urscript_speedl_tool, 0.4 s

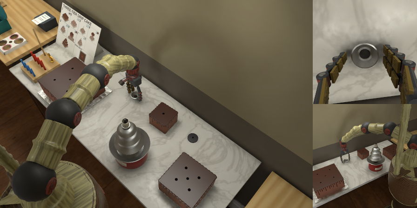R -151 1323 1062, 0 100 0, -63 0 78, 80. Base. Camera 1356, -1 80 60, 100 2 0

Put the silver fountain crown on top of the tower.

speedl(in_tool([0.000, 0.000, 0.000, 0.00, 0.00, 0.00]), a=5)
rq_move(167)
set_base([0.000, 0.000, 0.000])
